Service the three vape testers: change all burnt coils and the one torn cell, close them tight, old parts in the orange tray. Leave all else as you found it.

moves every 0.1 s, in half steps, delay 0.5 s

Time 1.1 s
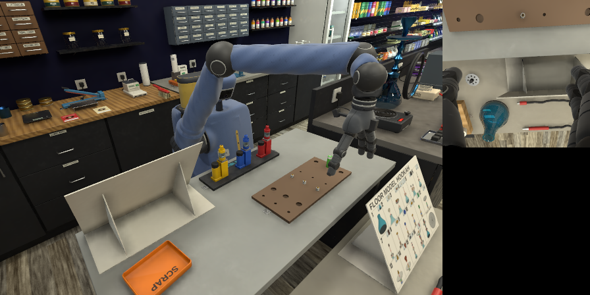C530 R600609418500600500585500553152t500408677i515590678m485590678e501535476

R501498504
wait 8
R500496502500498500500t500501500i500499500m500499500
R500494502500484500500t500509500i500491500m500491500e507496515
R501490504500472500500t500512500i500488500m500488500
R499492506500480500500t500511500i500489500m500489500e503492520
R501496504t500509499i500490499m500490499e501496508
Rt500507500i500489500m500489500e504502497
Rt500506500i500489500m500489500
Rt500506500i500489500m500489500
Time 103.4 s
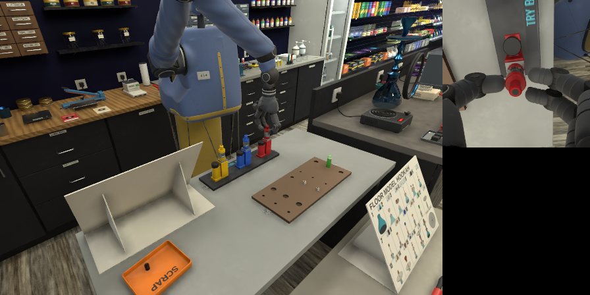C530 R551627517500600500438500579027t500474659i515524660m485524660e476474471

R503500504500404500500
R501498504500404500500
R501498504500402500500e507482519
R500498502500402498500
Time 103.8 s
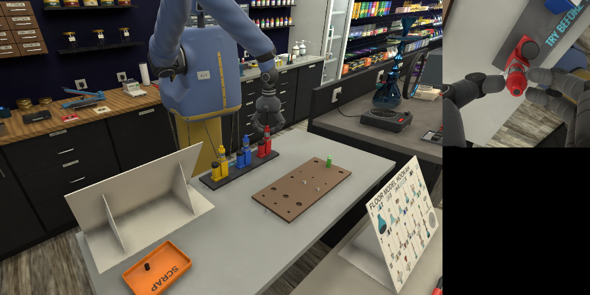C530 R551627517500600500402500518027t500474659i515524660m485524660e477470475

R500496502500402498500e506480521
R500498502500404500500
R500498502500404500500e510482523
R501498504500404500500
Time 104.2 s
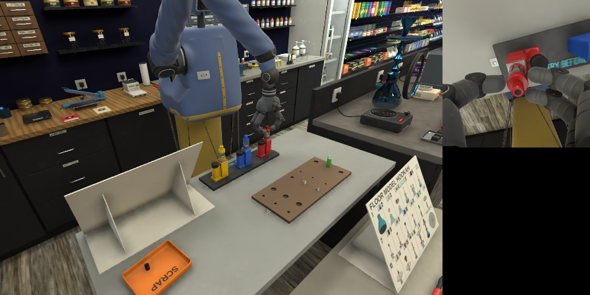C530 R551627517500600500414500448027t500474659i515524660m485524660e479465480

R500498502500404500500
R500498502500406500500e508484523
R500498502500416500500
R501498504500432500500t500504500i500496501m500496501
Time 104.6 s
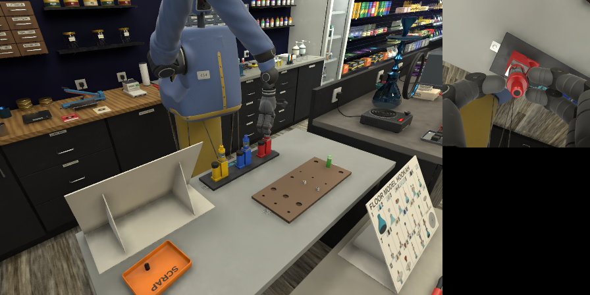C530 R551627517500600500479500402027t500474659i515524660m485524660e481461485

R503496504500456500500t500505500
R502498502500476500500i500495500m500495500
Rt500499500i500494500m500495500
R500498502i500494500m500499500
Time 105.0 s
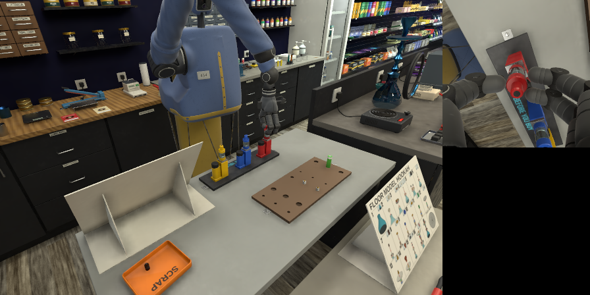C530 R551627517500600500538500408027t500474659i515524660m485524660e483457491

Ri500495500
Rt500501499i500499499m500499499
Rt500504498i500499498m500496498
R500498502498502500500t500505498i500497498m500495498
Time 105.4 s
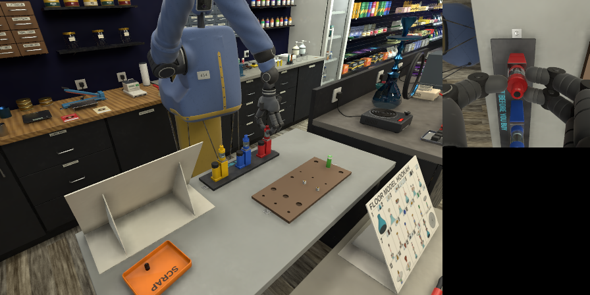C530 R551627517500600500558500418020t500477659i515519660m485520660e484456492

R500498502498522500500t500506498i500496498m500495498
R501498504500548500500m500495498e496510487
R500498502500572500500i500496498m500494498
R500498502500588500500t500506497i500495498e489518473
R500498502500596500500t500507496i500494497m500493497
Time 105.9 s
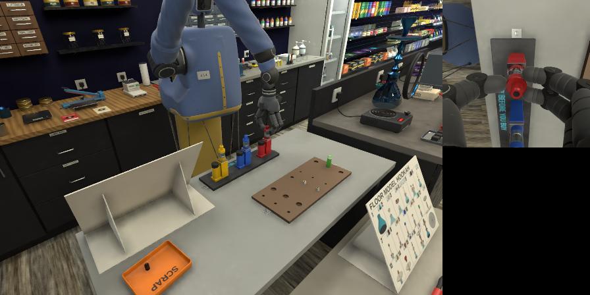C530 R551627517500600500557500418018t500477658i515517660m485519660e484456492

R501498504500596500500e491522471
R499498504500598500500t500507497
R499498504500596500500e491522473
R499498504500598500500
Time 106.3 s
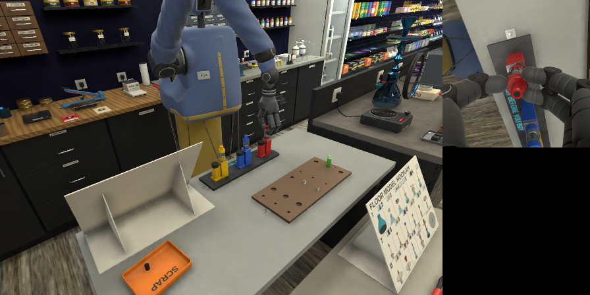C530 R551627517500600500520500402017t500478659i515516660m485518660e482458488

R499498506498598500500e494522477
R499498506500598500500
R499498506500596500500e492524475
R501498506500596500500
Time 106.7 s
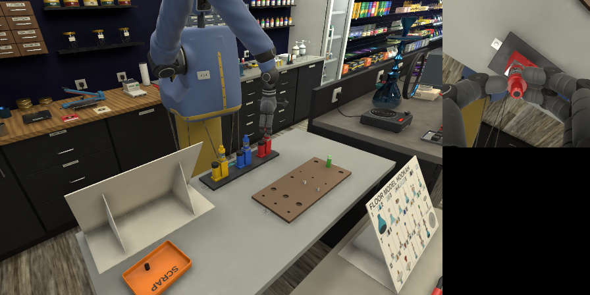C530 R551627517500600500450500413017t500478658i515516660m485518660e480463483

R501498508500596500500e497522480
R501498508500596500500e495522481
R501498508498596500500e494524479
R501498508500598500500e494526479
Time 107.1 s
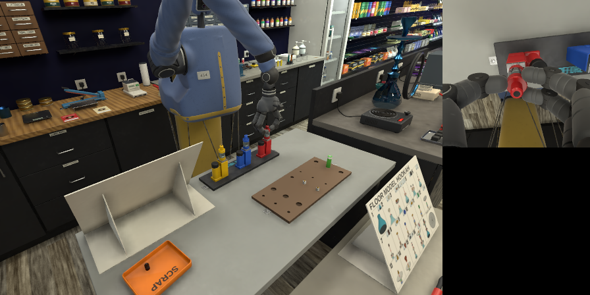C530 R551627516500600500403500478017t500478659i515516660m485518660e478467478

R503498508500598500500e494526479
R503498508500598500500e497526480
R503498506498596500500e497526480
R503498506498596500500
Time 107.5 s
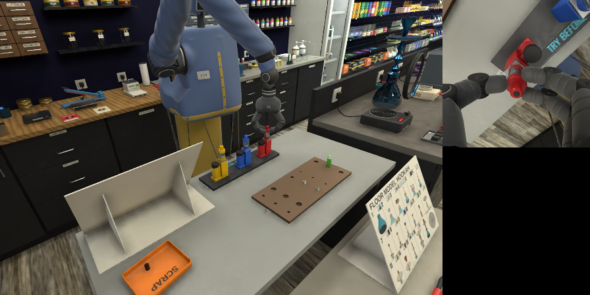C530 R551627516500600500412500548017t500478659i515516660m485518660e477472473

R503498506500596500500e495524483
R505498505500596500500
R505498505500596500500e497524484
R505498505500598500500
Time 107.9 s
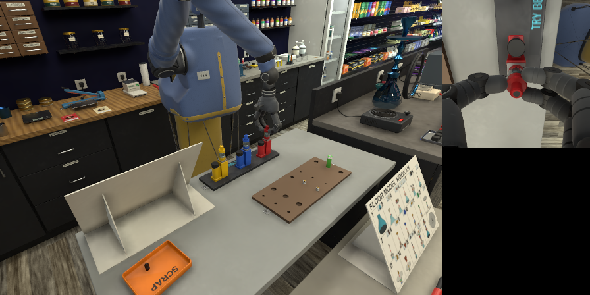C530 R551627516500600500466500594017t500478659i515516660m485518660e475477469

R505498505500598500500e498524486
R505498503500596500500
R505498503498598500500e498522486
R503498504500596502500
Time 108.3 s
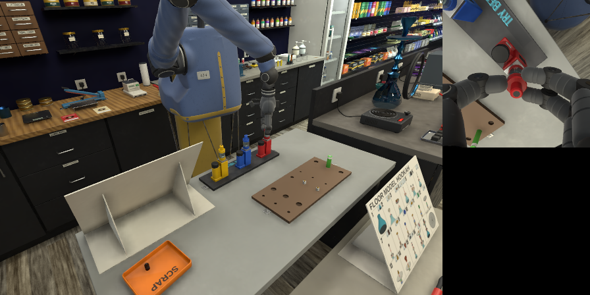C530 R551627517501600500528500596017t500477659i515515660m485518660e474481466

R502498502500590502500e498522486
R502498502500578500500
R502498502498560500500t500504498i500497499m500496498
R502498502500536500500t500501500i500499500m500499500
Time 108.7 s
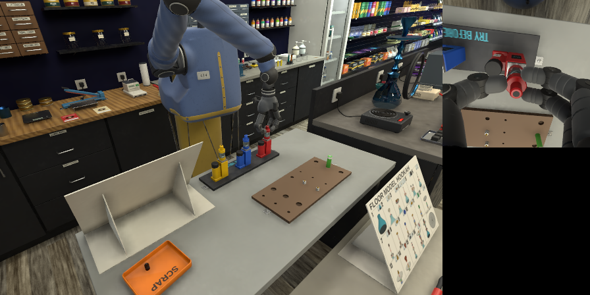C530 R551627517501600500590499544016t500477659i515515660m485517660e473486463

R502498502500506500500t500499500i500501500m500501500e498500500
R500498502500474500500t500497500i500503500m500503500e501490506
R501498504500444500500t500496500i500504500m500504500
R503498504500418500500t500496500i500504500m500505500
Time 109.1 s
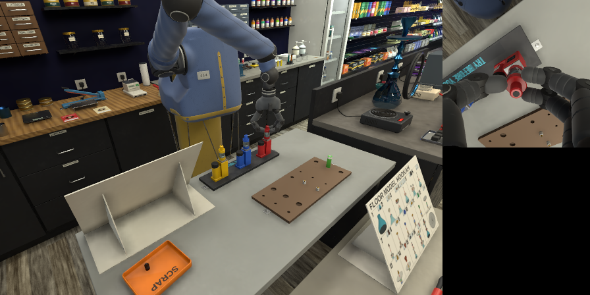C530 R551627517501600500600499492017t500477659i515515660m485518660e473490460

R500498502500406500500e502482512
R500498502500404500500t500500499i500505500m500503500
R501498504500404500500t500502500e502480514
R501498504498402500500
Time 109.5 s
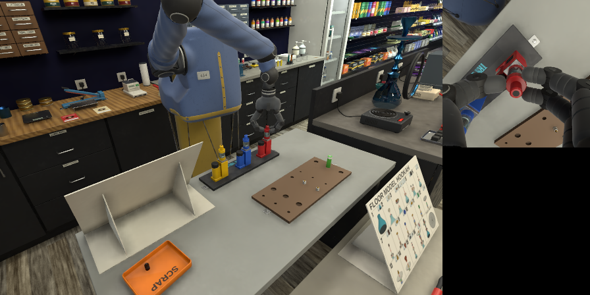C530 R551627517501600500600499495021t500475659i515517660m485519660e473489461

R502498502498404500500t500502500e504480513
R502498502500404500500
R501498504500404500500e502482512
R501498504500402500500
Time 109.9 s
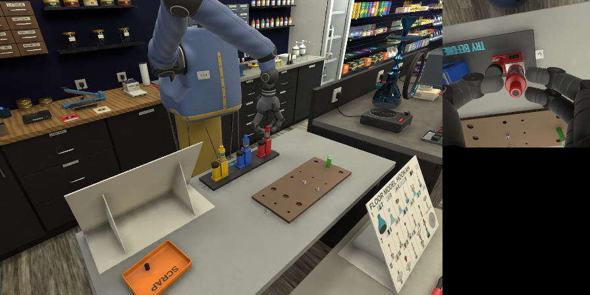C530 R551627517500600500574500567028t500473658i515523660m485524660e474484464

R501496504500404500500e503478516
R500498502500404500500
R500498502500402500500e505480515
R500498502500402500500
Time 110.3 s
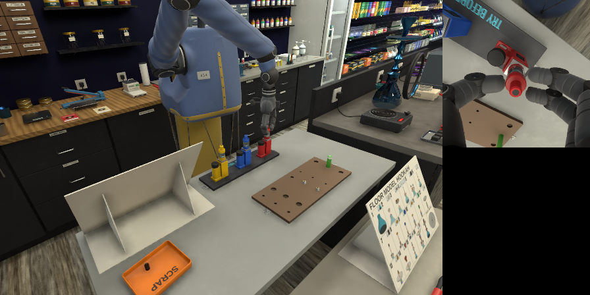C530 R551627517501600500519500598028t500474659i515524660m485524660e475480467

R503496504500402500500e505480517
R501498504500404500500
R500498502500404500500e505480519
R500498502500404498500
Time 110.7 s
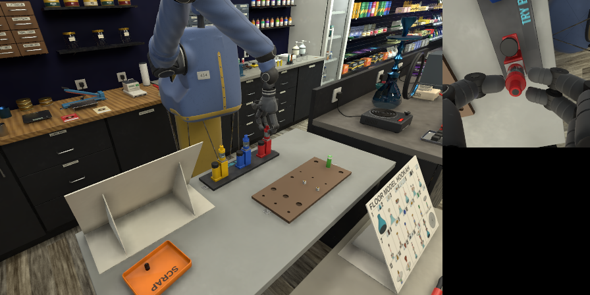C530 R551627517500600500442500581027t500474659i515524660m485524660e476475471

R502498502500404498500e505480517
R500498502500402500500
R501498504500402500500
R501498504500404500500e508482521
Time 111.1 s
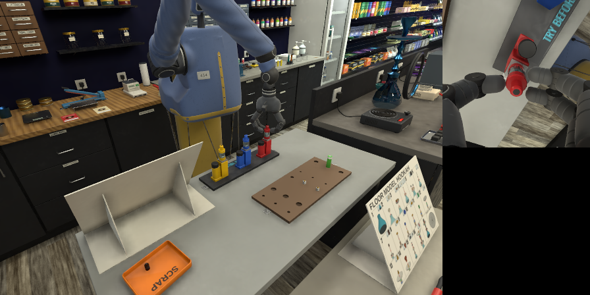C530 R551627517500600500405500530027t500474659i515524660m485524660e478470475

R502496502500404500500
R500496502500402500500
R500498502500404500500e508484521
R501498504500404498500
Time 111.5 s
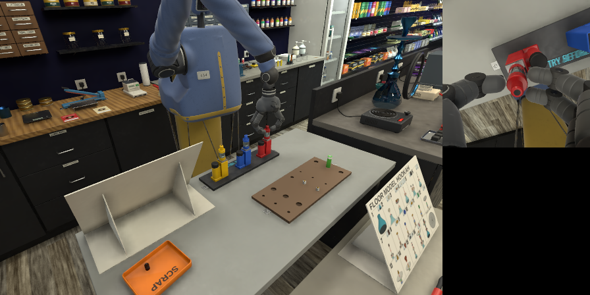C530 R551627517500600500413500451027t500474659i515524660m485524660e479466479

R501498504500402500500e510482525
R500498502500404500500
R502498502500416500500e510486521
R500500502500428500500t500503500i500497500m500497500
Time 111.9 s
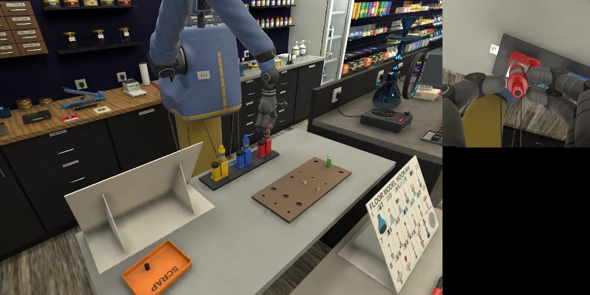C530 R551627517500600500459500409027t500474659i515524660m485524660e481461485

R500498502500450500500t500505500i500495500m500495500
R501496504500472500500i500495500m500495500
Rt500499500i500495500m500495500
R502498502500498500500i500495500m500499500
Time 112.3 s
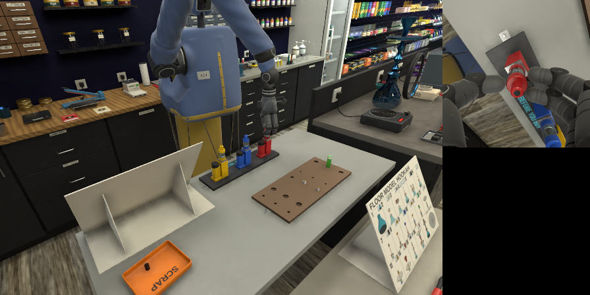C530 R551627517500600500529500404027t500474659i515524660m485524660e483457490

Ri500495500m500500499
Ri500495500
R501498504500502500500t500502499i500500499m500499499
R501498504500518500500t500505499i500498499m500496499
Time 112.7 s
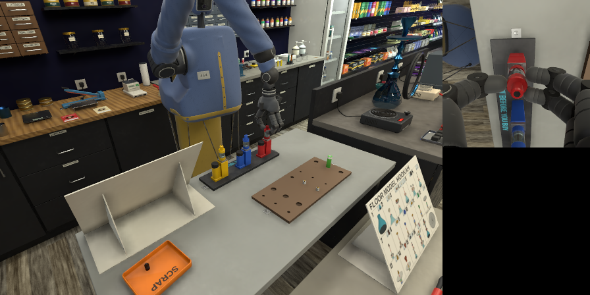C530 R551627517500600500558500418020t500477659i515519660m485520661e484456492

R498498502500542500500t500507497i500497497m500494498e496508489
R500498502498568500500t500507496i500495497m500493497
R500498502498586500500t500507496i500494497
R500498502500596500500t500506497e489522470
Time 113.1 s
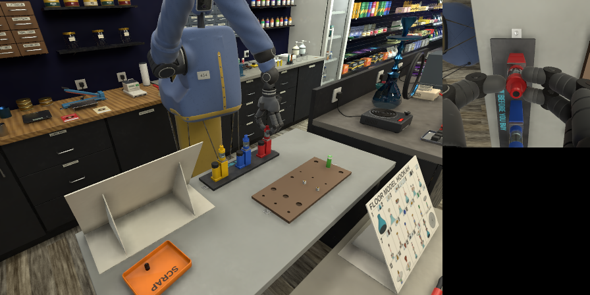C530 R551627517500600500558500418020t500475659i515515661m485520660e484456492

R499498504500596500500
R499498504500596500500i500495498e491522473
R499498504500596500500
R499498504500598500500e491524473
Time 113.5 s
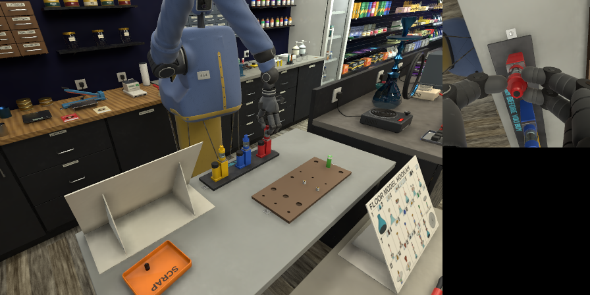C530 R551627517500600500524500403017t500478658i515515660m485519660e482458488

R499498506500598500500
R499498506500596500500e492524475
R499498506500596500500
R499498508500598500500e492524477
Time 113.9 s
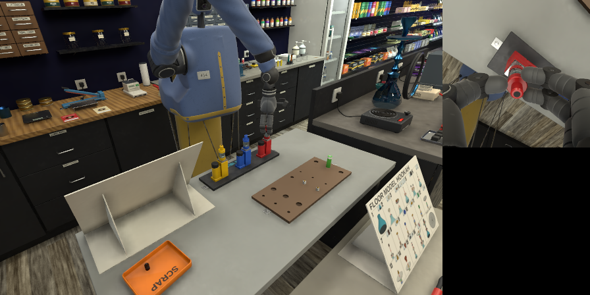C530 R551627517500600500454500411017t500478658i515515660m485519660e480463483

R499498508500598500500e494524477
R501498508500596500500e494524477
R501498508500596500500e494526477
R501498508500596500500e494526479
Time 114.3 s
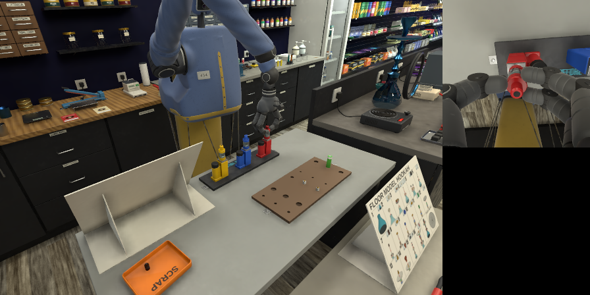C530 R551627516500600500406500465017t500478658i515515660m485519660e478467478

R503498508500596500500e494526479
R503498508500598500500e497526480
R503498508498598500500e497526480
R505498507498596500500e499526482
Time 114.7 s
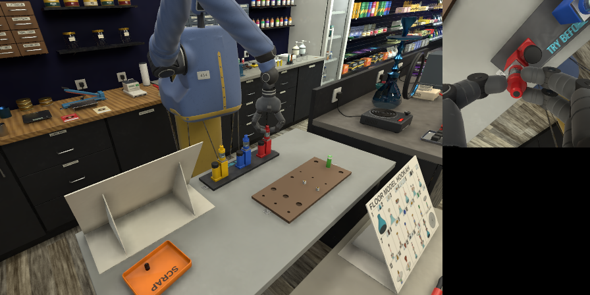C530 R551627516500600500411500545017t500477658i515515660m485518660e477472473

R505498505500598500500e495524483
R507498507500598500500
R507498505500598500500
R507498503500598500500i500499499m500493497e495524485
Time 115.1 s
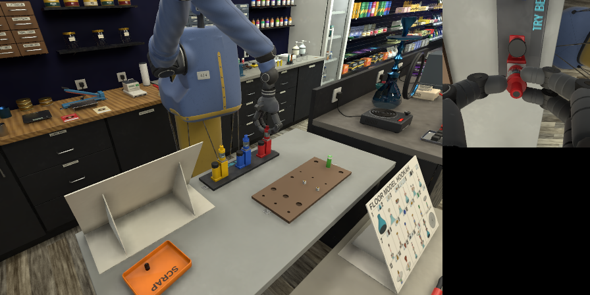C530 R550627516500600500454500589016t500477658i515514660m485518660e475477469

R509498503498600500500t500508497i500499499m500490496
R509496503498598500500e500522488
R508496501500590500500e496520487
R508496499500578500500e496518489
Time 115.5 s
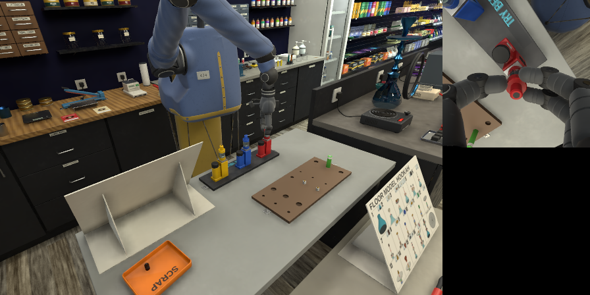C530 R550627517500600500533500594016t500477658i515511659m485520660e474482465

R508496497500558500500t500504499m500494498e496514490
R506496497500536500500t500499500i500501500m500499500e497510494
R506496497500506502500t500498500i500503500m500501500
R506498497500472502500t500497499i500504500m500503499
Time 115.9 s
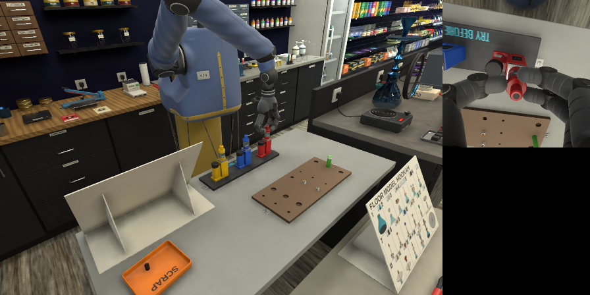C530 R550627518501600500587499550014t500478658i515509658m485520661e474486463

R504498497500442500500t500496499i500505500m500505499
R504496497500418500500t500496500i500512501m500505500e500482510
R504496497500404500500i500515502m500502500
R504498499500402500500t500500501i500514502e502478514
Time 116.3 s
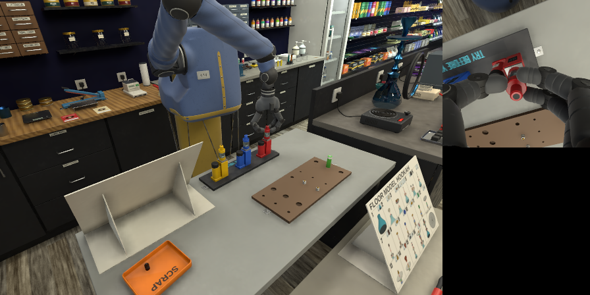C530 R551627518501600500597499526016t500476659i515510658m485520661e474488462

R501498504500402500500t500502500i500507502
R501496504498402500500t500503500i500500501e505478515
R501498504500402500500
R500498502500410500500e502482512
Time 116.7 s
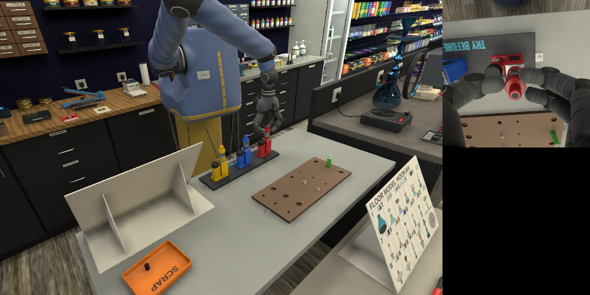C530 R551627517500600500569500572028t500472658i515520658m485525660e474484464

R500498502500426500500m500499500
R501498504500446500500i500495500m500495500
R501498504500470500500t500499500
R500498502500486500500i500495500m500495500
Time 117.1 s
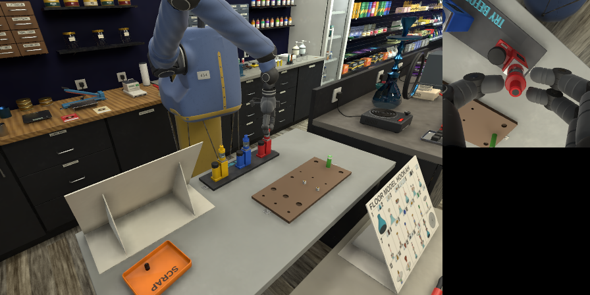C530 R551627517500600500502500600029t500474659i515525660m485525660e475480467

Ri500495500m500495500
Ri500495500m500495500
Ri500495500m500495500
Ri500500499m500495500
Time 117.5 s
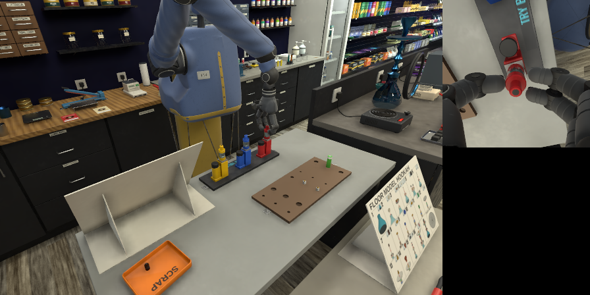C530 R551627517500600500463500593026t500474659i515523660m485522660e476477469

R502498502500514500500t500502500i500499500m500499500e498500500
R502498502500538500500t500505498i500497498m500498498
R500498502500564500500t500508497i500494498m500496497
R500498502500584500500t500509496i500493497m500493496e495522483
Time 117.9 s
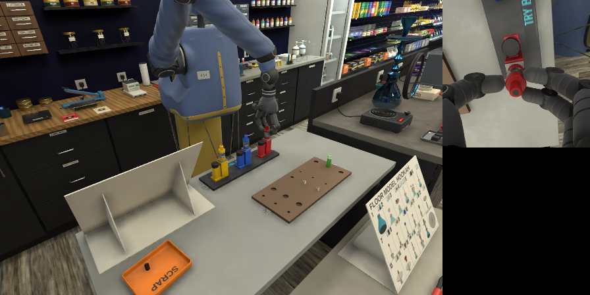C530 R551627517500600500460500592021t500473659i515517660m485517660e476477469

R500498502500592500500
R503498504498596500500t500507498e497522484
R503498504498598500500m500491496
R504498501500598500500t500508497m500489495e498524486
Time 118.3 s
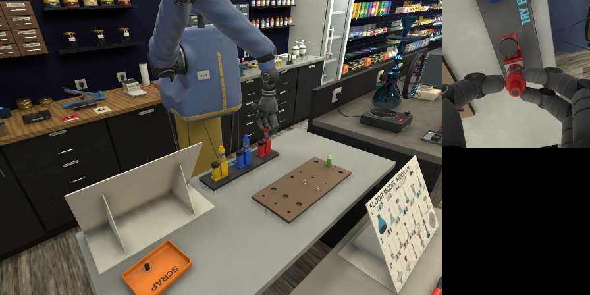C530 R551627517500600500478500598019t500475658i515517660m485516661e475479468

R504498501500598500500t500509496m500488494
R504498499498588500500i500497499
R504498499500576500500i500498499m500487494e496518490
R504498497500554502500i500501500m500486493
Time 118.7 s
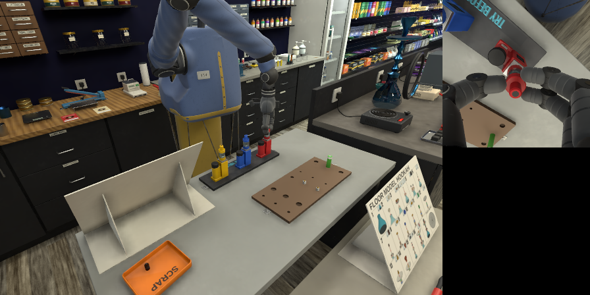C530 R550627517501600500553500585017t500476659i515513659m485518661e474483465

R504498497500530502500
R504498497500514500500
hold
hold
